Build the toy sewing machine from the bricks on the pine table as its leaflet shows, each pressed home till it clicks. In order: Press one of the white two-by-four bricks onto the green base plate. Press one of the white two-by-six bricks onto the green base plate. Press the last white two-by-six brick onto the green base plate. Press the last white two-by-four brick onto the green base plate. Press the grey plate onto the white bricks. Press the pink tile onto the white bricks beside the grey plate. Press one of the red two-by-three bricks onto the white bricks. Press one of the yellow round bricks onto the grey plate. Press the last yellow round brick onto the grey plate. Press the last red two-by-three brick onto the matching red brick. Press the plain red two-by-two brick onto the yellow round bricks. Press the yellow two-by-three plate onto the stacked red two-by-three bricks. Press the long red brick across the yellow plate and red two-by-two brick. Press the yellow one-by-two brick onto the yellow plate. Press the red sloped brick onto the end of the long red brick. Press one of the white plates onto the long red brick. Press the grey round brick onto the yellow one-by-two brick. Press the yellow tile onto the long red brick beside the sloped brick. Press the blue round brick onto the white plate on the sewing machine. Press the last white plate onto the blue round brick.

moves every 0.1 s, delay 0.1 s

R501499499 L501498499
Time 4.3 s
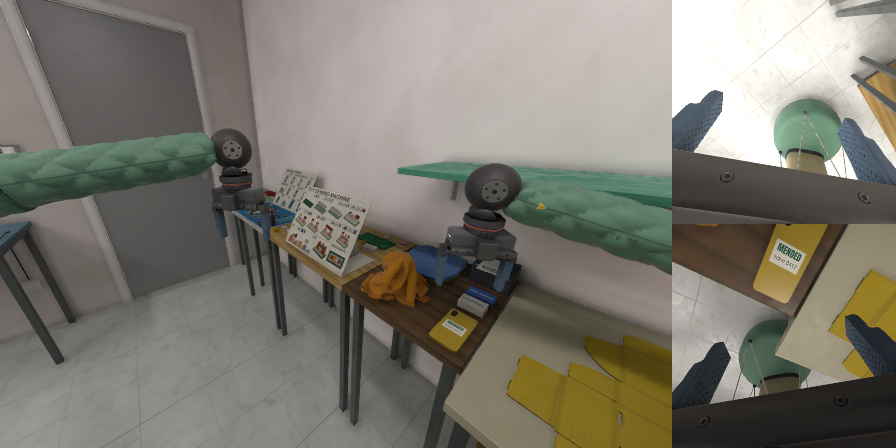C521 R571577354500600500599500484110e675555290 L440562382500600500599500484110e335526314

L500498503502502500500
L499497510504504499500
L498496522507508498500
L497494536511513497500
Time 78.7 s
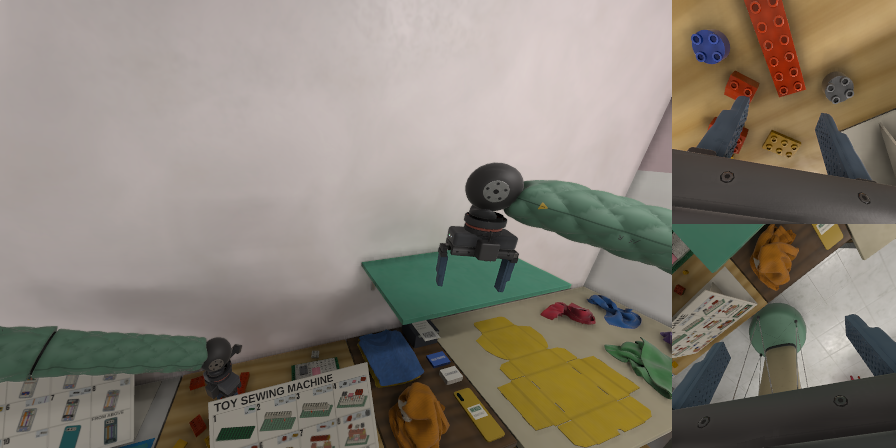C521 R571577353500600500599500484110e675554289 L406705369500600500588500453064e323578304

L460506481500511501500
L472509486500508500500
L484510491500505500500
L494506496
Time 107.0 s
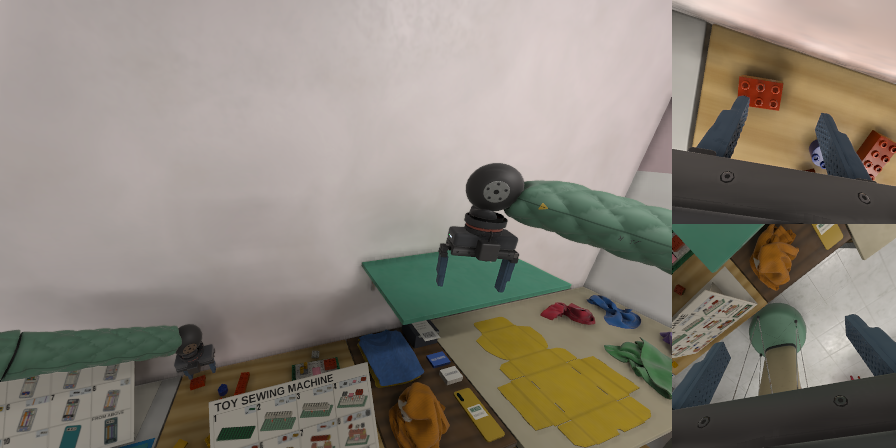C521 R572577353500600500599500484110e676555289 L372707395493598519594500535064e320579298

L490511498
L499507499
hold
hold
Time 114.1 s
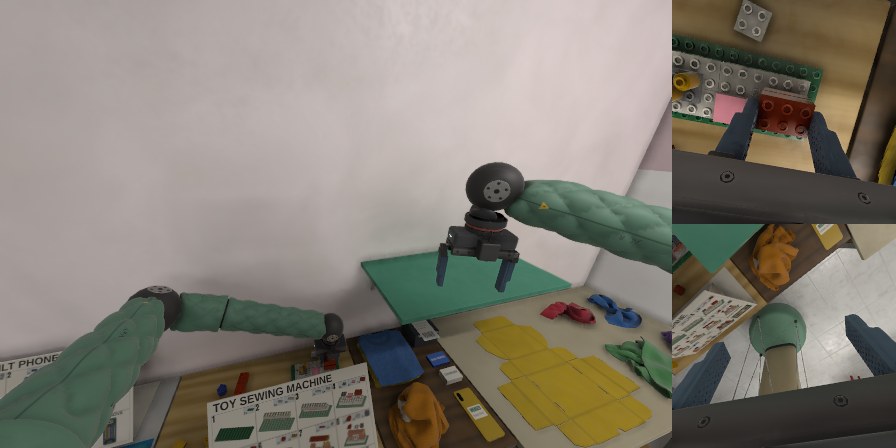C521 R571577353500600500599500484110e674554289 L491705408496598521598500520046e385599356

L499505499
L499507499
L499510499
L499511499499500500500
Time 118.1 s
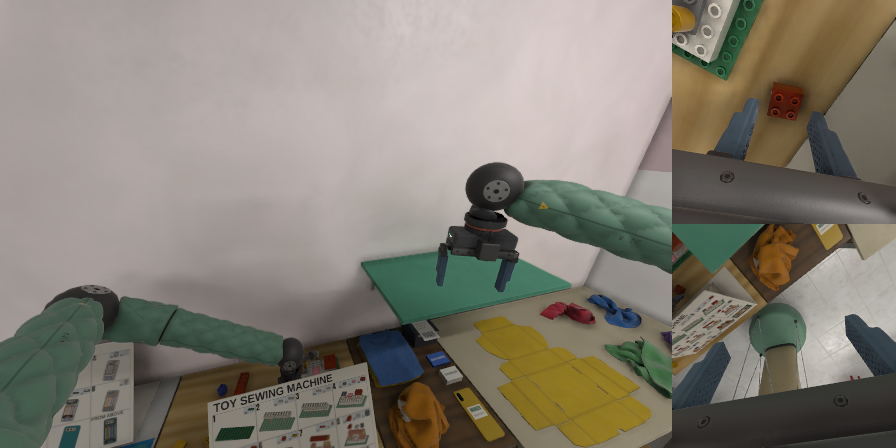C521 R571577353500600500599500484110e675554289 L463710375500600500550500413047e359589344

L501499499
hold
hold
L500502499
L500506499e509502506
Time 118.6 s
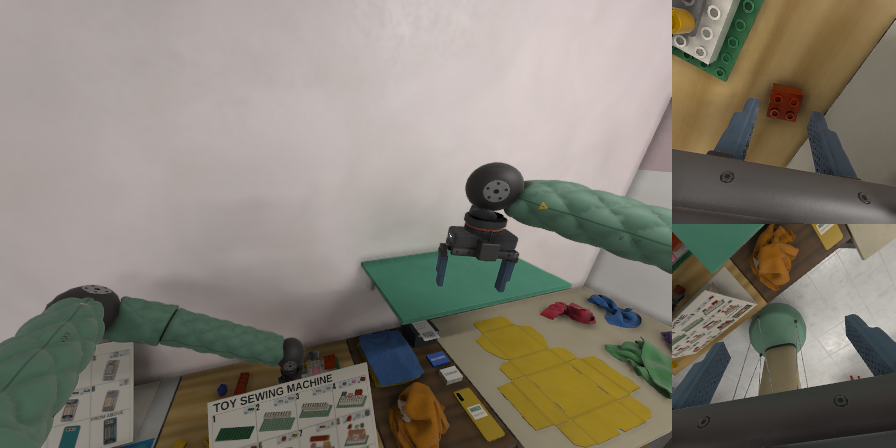C521 R571577353500600500599500484110e675554289 L463710375500600500550500413047e360589344

L500511499e511506506
L501513500500499500500
L500512499
L500508499
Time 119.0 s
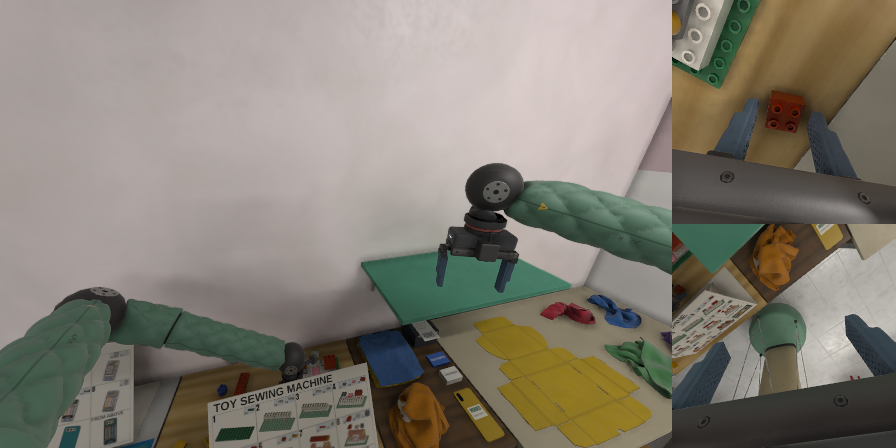C521 R571577353500600500599500484110e675554289 L464716375500600500551500414047e362591345

hold
hold
L499498499500500500470
hold
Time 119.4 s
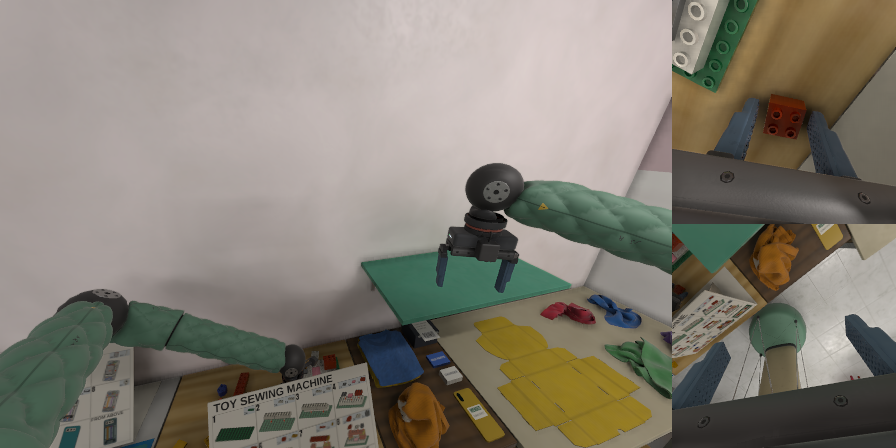C521 R571577353500600500599500484110e675554289 L464718375500600500551500414047e362593345

L500499499
hold
hold
hold
L499492499
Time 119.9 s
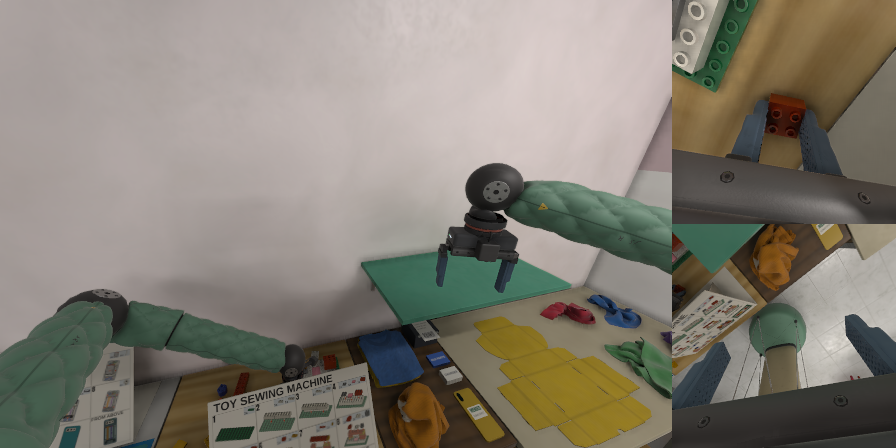C521 R571577353500600500599500484110e675554289 L464718375500600500551500414030e362593345

L500484501500501500500
L501473511500504500500
L503466523500508500500e506481509
L504468536500512500500e512480513
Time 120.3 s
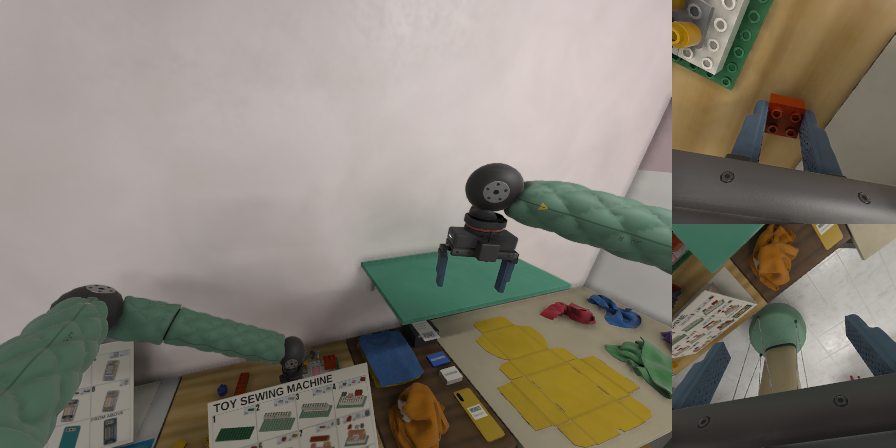C521 R571577353500600500599500484110e675554289 L464710379500600500547500412030e361590345

L505475544500515500500e518486515
L505482544500515501500
L505486538501513501500
L503494525501509500500
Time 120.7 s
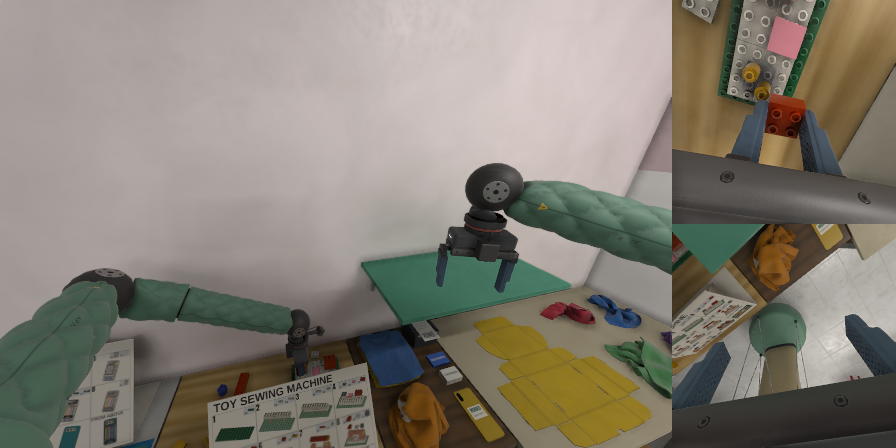C521 R571577353500600500599500484110e675554289 L466700397500600499527500404030e365582349

L501498516501506499500
L500500507
L500499501
hold
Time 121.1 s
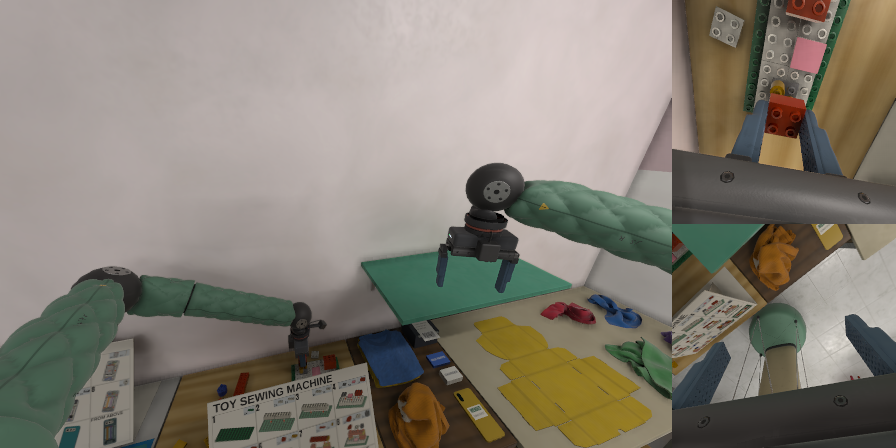C521 R571577353500600500599500484110e675554289 L466700403500600500520500402030e368582351

hold
L500503500
L501506500
L500507500500499500500
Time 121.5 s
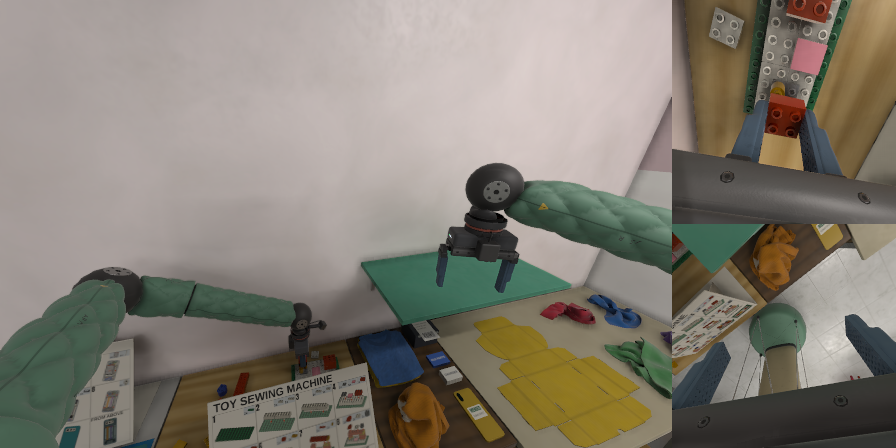C521 R571577353500600500599500484110e675554289 L466701404500600500520500402030e368582351

L499507500
L499506499e509503505
L500503499e509503505
L500502499
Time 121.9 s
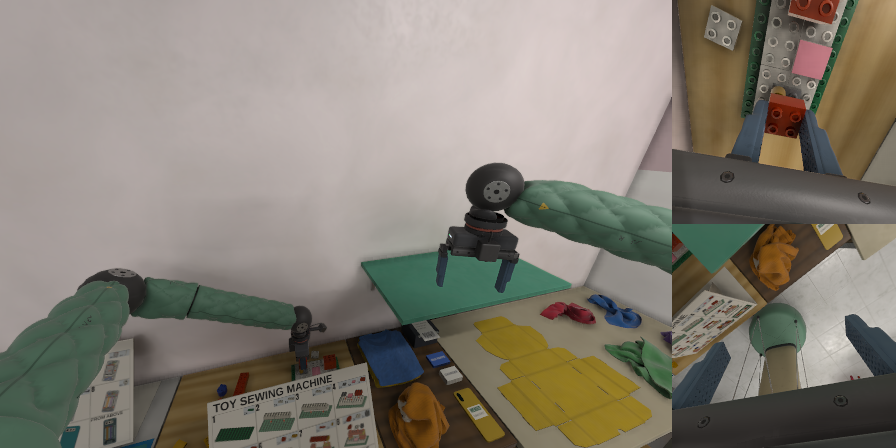C521 R571577353500600500599500484110e675554289 L467704404500600500521500402030e370583352

L500503498
L500505498
L499505499
L499504499
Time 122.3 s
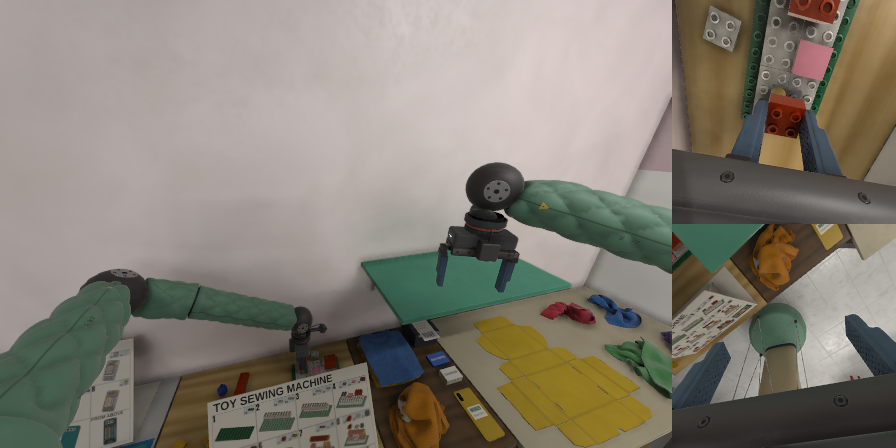C521 R571577353500600500599500484110e675554289 L467705404500600500521500402030e370584352

hold
hold
L499502499
L499500499
L499499499
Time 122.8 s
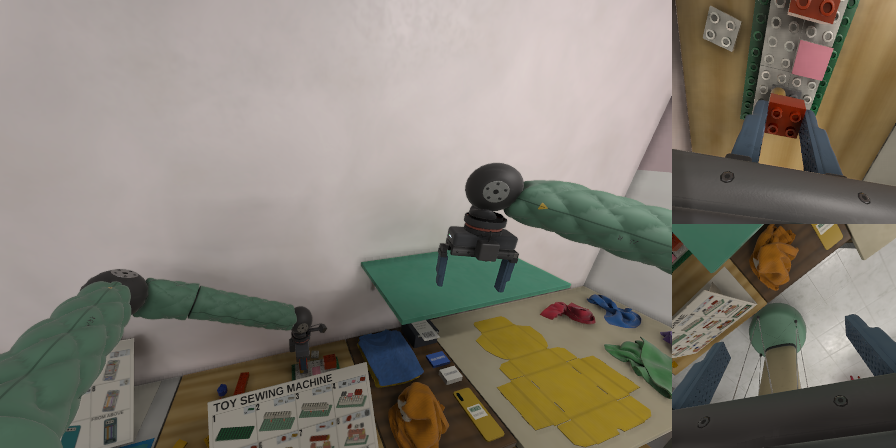C521 R571577353500600500599500484110e675554289 L467705404500600500521500402030e370584353

L500499499500500500510
L500499498500500500506
hold
hold
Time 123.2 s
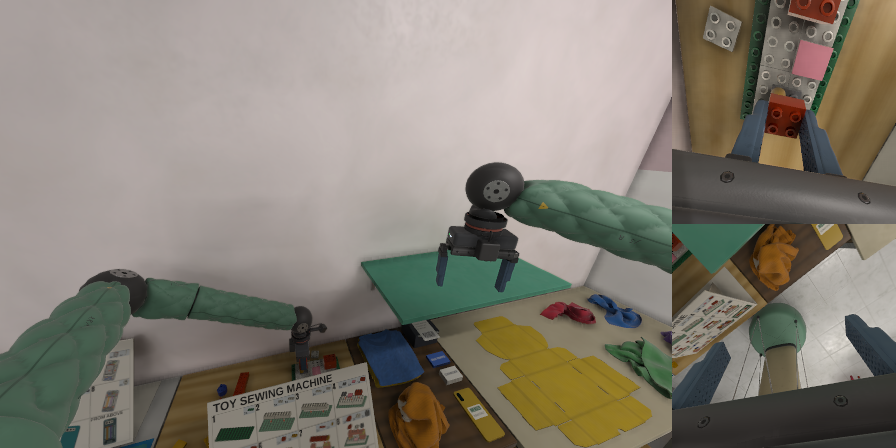C521 R571577353500600500599500484110e675554289 L467705404500600500521500402031e370584352

L500497499
L500491499
L499484499
L495480496500499500500
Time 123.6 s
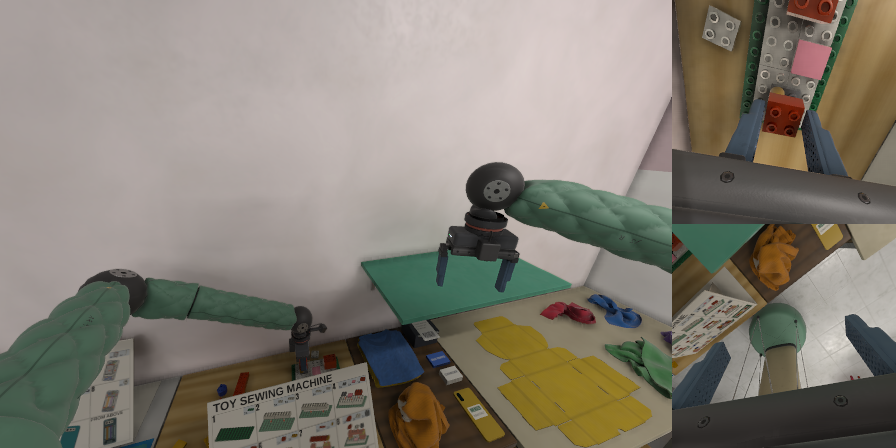C521 R571577353500600500599500484110e675554289 L467704403500600500521500402036e370584352

L489481490500497500527
L478490481500494500500e485494491
L468499473500491500500
L462504468500489500500
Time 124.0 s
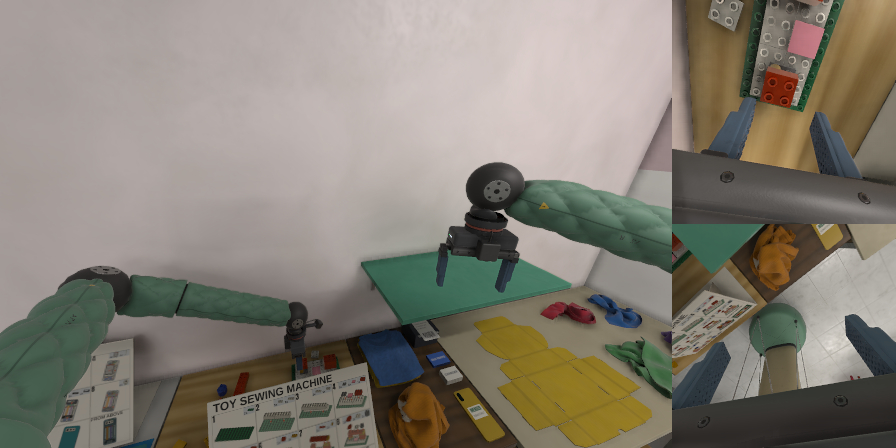C521 R571577353500600500599500484110e674554289 L461697399500600500526500403063e363579348

L458506464500488500500
L456506464500487500500
L456506463500487500500e468500470
L457506463500487500500e471499470
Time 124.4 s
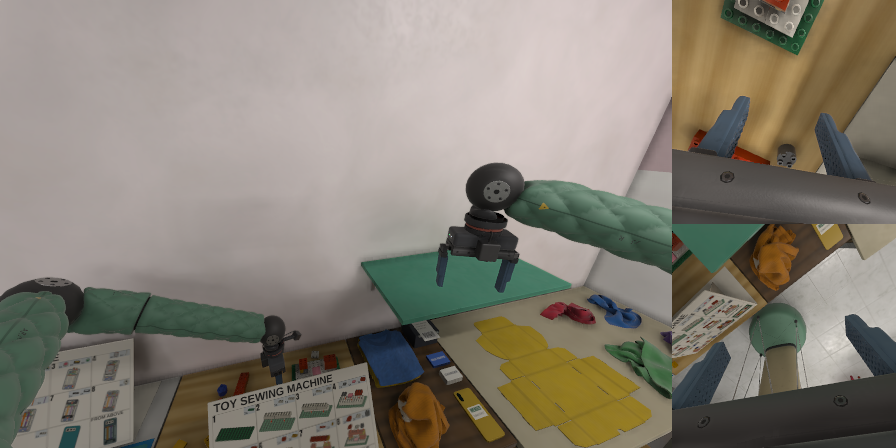C521 R571577353500600500599500484110e675554289 L445700385500600501543500410063e347580335

L458505463499488500500
L458505463499488500500
L457505463500487501500
L457505463500487501500
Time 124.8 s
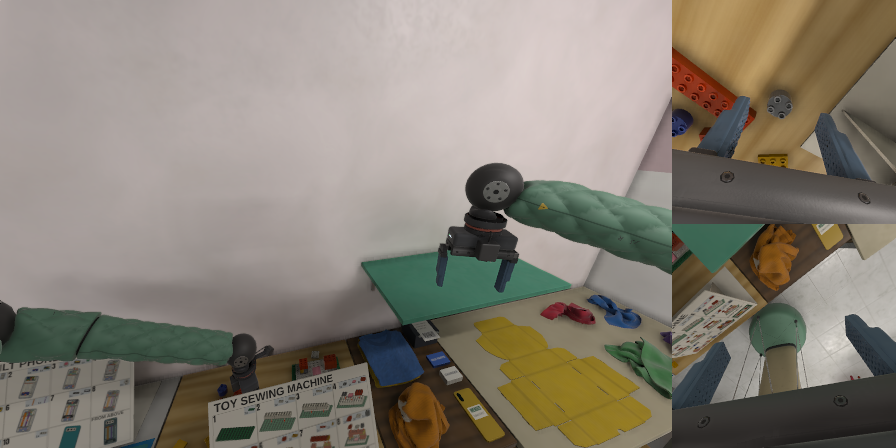C521 R571577353500600500599500484110e675555289 L426703370501600500559500419063e332579318

L459506465500488500500
L464507469500490500500e482495470
L473508475500492500500
L485510486500495500500
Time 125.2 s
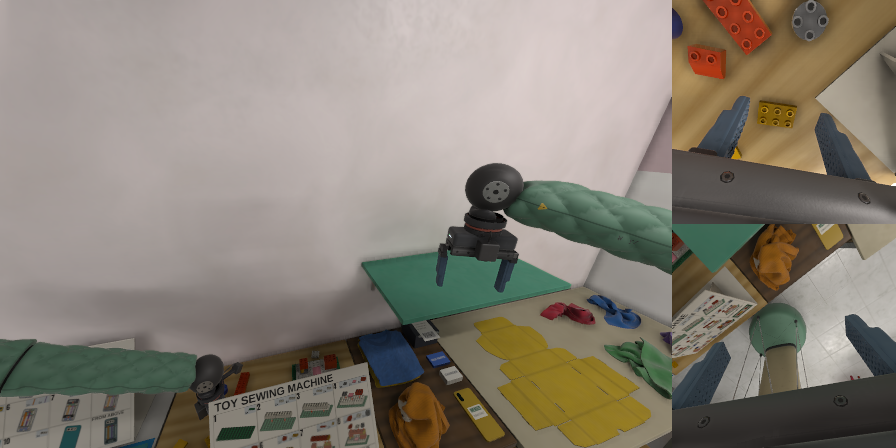C521 R571577353500600500599500484110e676555290 L408706355500600500572500431063e321577300

L494512493
L499507498
L501502499
hold
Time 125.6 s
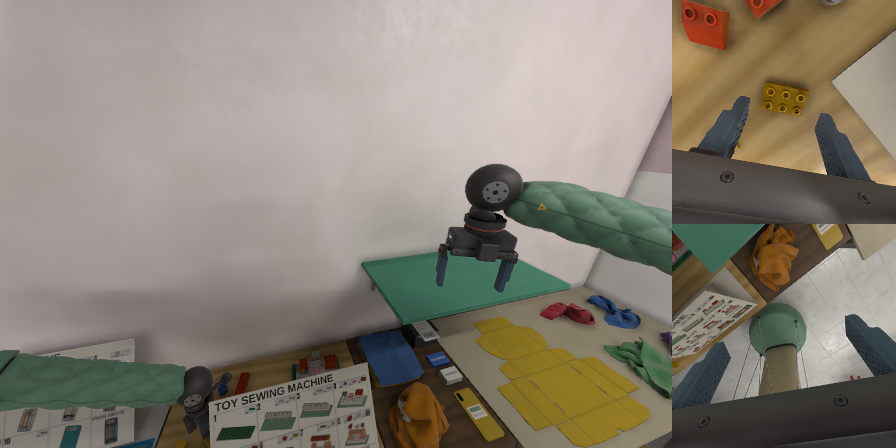C521 R572578354500600500599500484110e675555290 L404711351500600500576500434063e320578297

hold
hold
hold
L501498499
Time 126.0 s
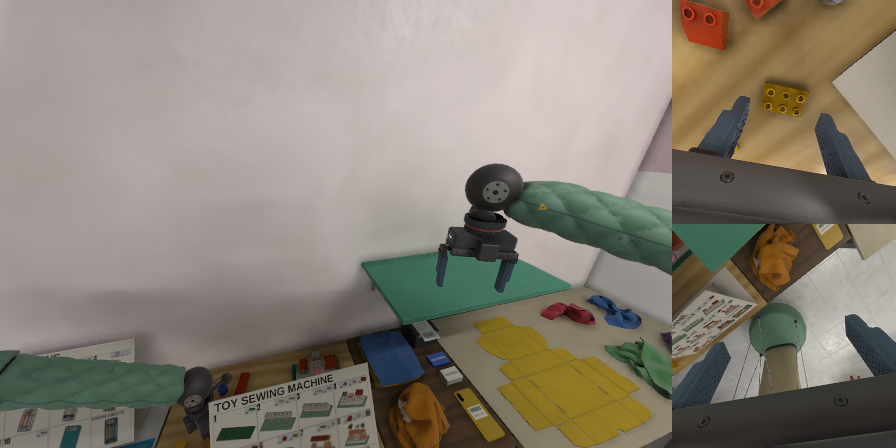C521 R571577353500600500599500484110e675555290 L404711351500600500575500434063e320578297

hold
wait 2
L501502499
L501507498
L501513499
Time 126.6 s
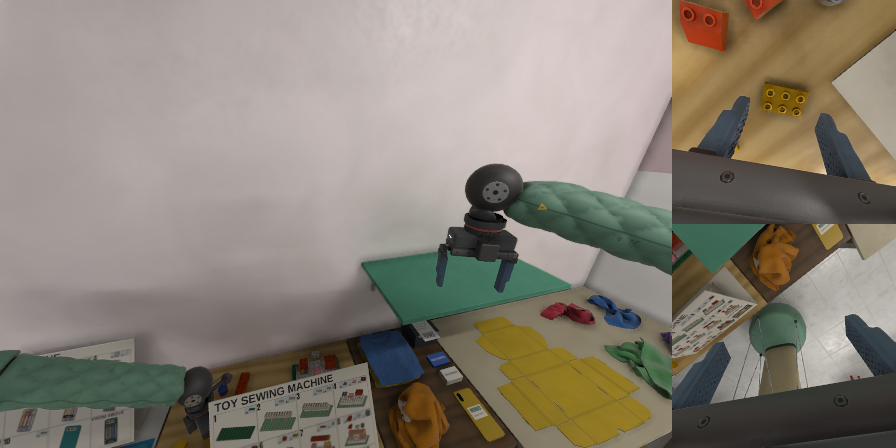C521 R571577354500600500599500484110e675555290 L404711351500600500575500434063e320578298

L500516499
L500514499
L501509499500499500500
L501504499
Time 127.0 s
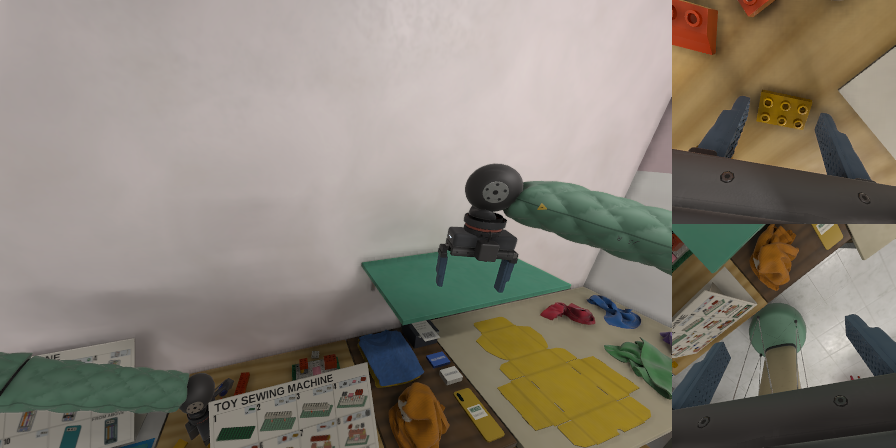C521 R571577354500600500599500484110e675555290 L404718351500600500575500434063e322581300

hold
hold
L500498499500500500470
hold
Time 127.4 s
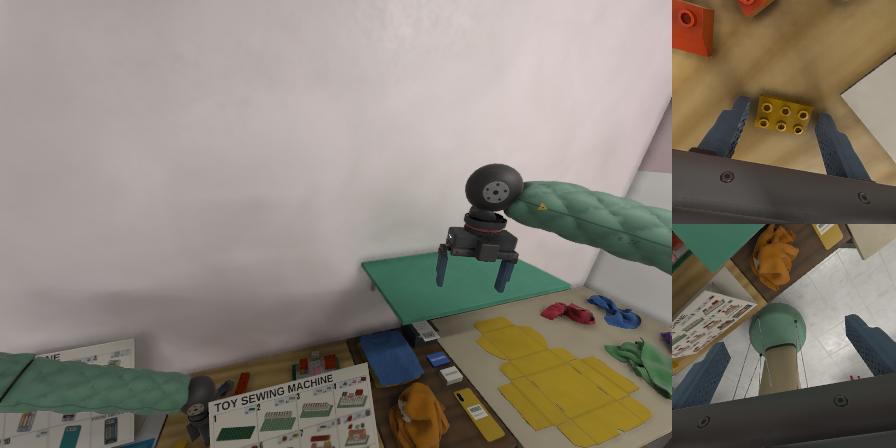C521 R571577353500600500599500484110e675555289 L404719351500600500576500435063e322582301

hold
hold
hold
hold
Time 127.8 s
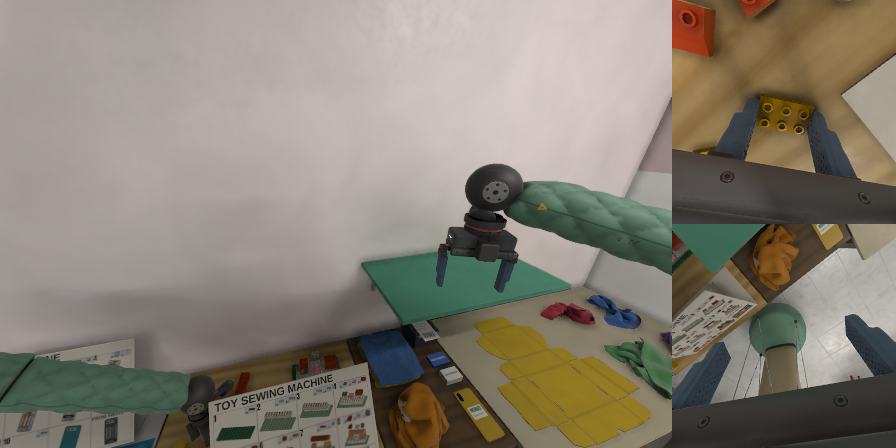C521 R571577354500600500599500484110e675555290 L404719351500600500576500435046e322582301

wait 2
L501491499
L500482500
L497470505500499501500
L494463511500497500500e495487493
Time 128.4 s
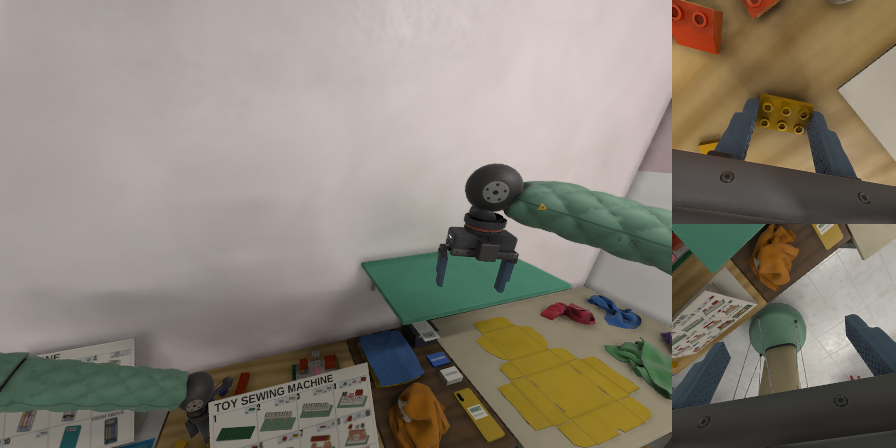C521 R571577353500600500599500484110e675555289 L404715351500600500576500435047e321580299

L490470521500494500500e499489500
L489481531500491500500
L504490536500489500500
L523493536501487500500
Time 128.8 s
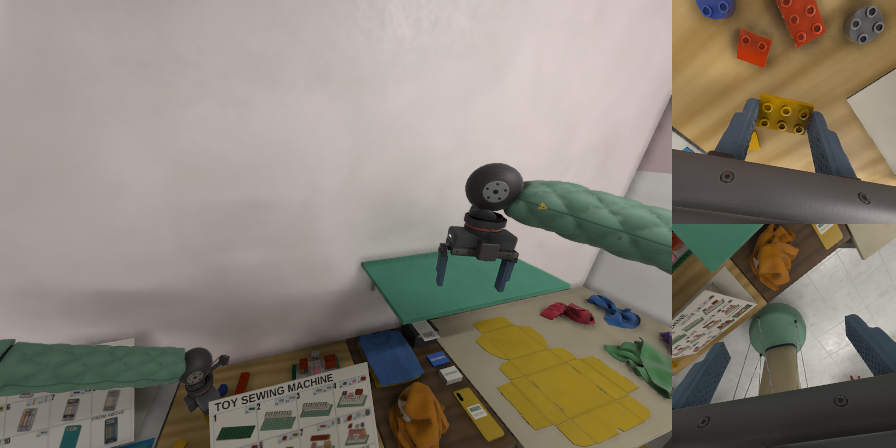C521 R571577354500600500599500484110e675555290 L400704363500600500583500444046e319575297

L539494531500487501500
L549493527500487501500e531509548
L552493523501488500500e533507547
L553493521501488500500e535509545
